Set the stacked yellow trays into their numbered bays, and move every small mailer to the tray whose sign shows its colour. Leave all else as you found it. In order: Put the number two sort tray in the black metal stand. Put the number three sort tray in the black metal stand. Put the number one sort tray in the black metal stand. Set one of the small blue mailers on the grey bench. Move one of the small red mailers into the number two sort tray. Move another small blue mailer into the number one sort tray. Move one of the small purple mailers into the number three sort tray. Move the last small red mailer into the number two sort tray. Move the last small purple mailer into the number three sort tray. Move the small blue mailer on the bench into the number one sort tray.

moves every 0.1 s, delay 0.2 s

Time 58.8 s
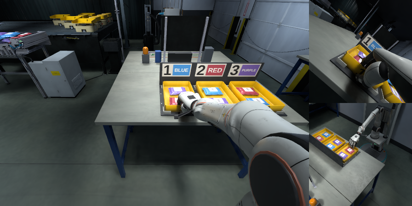C537 R544632404500592539484462591003t522556675i532582679m506578678r481576674l461580655e544533261 E500538

R500476499t499486501i499513499m500515500r501513499l500515500
R500476501499500500500i498510499m500510500r501513499l500512500
R500482502498501500500i499503500m500504500r501506500l500507500
R500484504498501500500
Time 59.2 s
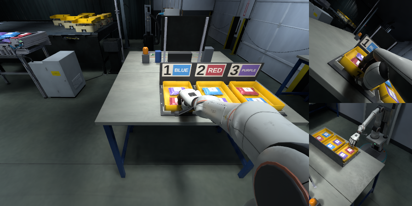C537 R544626404500592539484461591023t522546676i531591678m505589677r482589672l461590655e544533257 E500538

R500484504497501501500i500498501
R500485504497501501500t500499500
R501485503497501501500
R500484506496501501500
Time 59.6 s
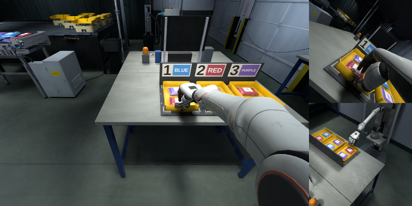C537 R544618405500594535485465593032t521541676i530594678m505594677r483594672l461597655e543533256 E500538

R500485509494502501500
R500486512492503502500
R501488511492503502500
R502489509494503501500
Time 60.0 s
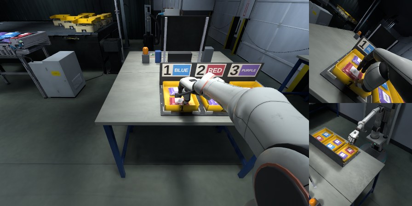C537 R544612408499596528488472595032t521540676i530593678m505593677r483594672l461597655e544533261 E500538

R501493506496502500500
hold
hold
hold
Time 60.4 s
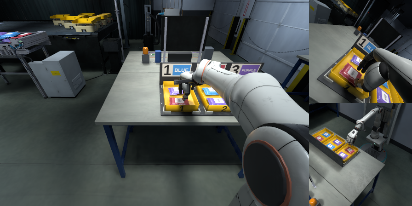C537 R544608411498598520492480598032t521540676i530593678m505593677r483594672l461597655e544533265 E500538

hold
R501499499
R501500499
R500501499
hold
